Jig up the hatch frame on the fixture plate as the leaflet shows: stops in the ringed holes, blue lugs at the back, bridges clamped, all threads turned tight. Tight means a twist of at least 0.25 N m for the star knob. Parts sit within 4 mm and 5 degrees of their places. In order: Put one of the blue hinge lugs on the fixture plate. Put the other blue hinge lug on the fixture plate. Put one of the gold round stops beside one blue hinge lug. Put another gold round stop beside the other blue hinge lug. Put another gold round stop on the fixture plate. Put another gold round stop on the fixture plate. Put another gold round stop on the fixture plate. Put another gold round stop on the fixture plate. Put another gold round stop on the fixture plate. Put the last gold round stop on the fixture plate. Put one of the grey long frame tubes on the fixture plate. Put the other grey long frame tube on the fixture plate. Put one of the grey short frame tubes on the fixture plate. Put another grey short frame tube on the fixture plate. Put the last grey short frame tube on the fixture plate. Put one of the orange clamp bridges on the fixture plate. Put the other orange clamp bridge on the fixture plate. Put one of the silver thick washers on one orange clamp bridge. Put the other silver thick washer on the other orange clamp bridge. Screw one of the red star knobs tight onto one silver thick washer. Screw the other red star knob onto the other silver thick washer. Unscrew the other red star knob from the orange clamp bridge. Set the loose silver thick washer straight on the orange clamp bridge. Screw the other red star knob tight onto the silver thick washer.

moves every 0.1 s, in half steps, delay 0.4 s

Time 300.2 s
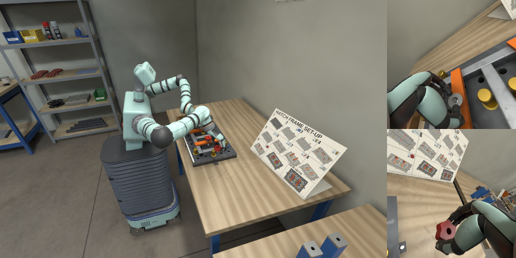C533 R520662452499600500577501436035t513514605i518561605m504561605e456609408 L499681533504600492422499438012t514479591i515445591m505462554e465613591

L498502501
L498504501
L498502501
L498500501
L498500501i500503500
Lt500499500i500501500
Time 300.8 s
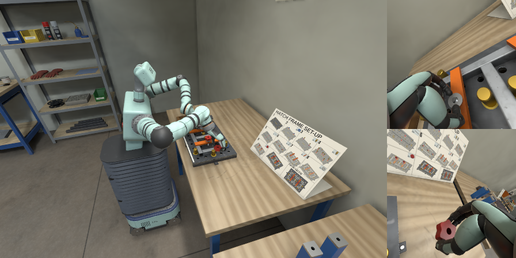C533 R520662452499600500577501436035t513514605i518561605m504561605e456609408 L499682533504600492421499438012t514479591i515445591m505462554e465614591

Lt500501500i500499500
Lt500502500
Lt500503500i500498500
Lt499506501i499493500m500501503
Lt500505500i499493500m500501506
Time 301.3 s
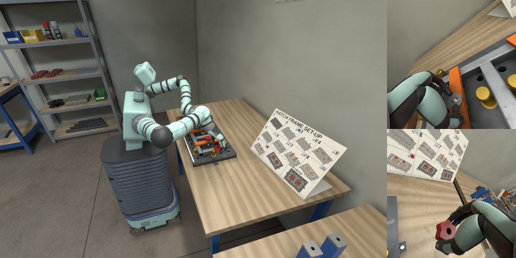C533 R520662452499600500577501436035t513514605i518561605m504561605e456609408 L499683533504600492421499438012t514479591i515445592m505462554e465614591

Lm500501506
Lt500501499m500500505
Lm500500503
Lm500500502
hold
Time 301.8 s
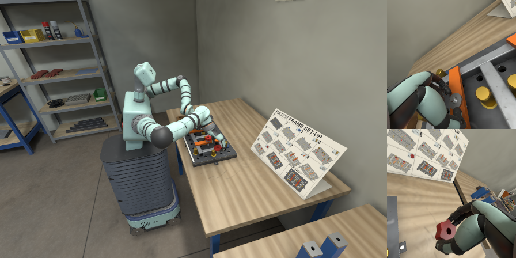C533 R520662452499600500577501436035t513514605i518561605m504561605e456609408 L499683533504600492421499438021t513484591i514438592m505464558e465614591

Lm500500501
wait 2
L497484502t500502500i500497500
L497468502
L497446502t499504500i499496500
R498496504 L496428505i499497500e488466511
R494494517500496500500 L495426524
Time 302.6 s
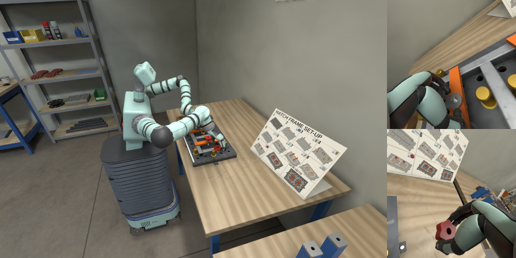C533 R520662452499600500577501436035t513514605i518561605m504561605e456609408 L499683533504600492422499438022t513485591i514437592m505464562e465613591

R488494536500492500500 L492434551t500501500
R481492564500488500500 L488442580501502502500
R476490587499482498500 L485452603
R473488603499478498500t502516497i500490498m499495499 L484458615503502501500e453492600
R472490605500478500500 L482462618504502502500e445502602
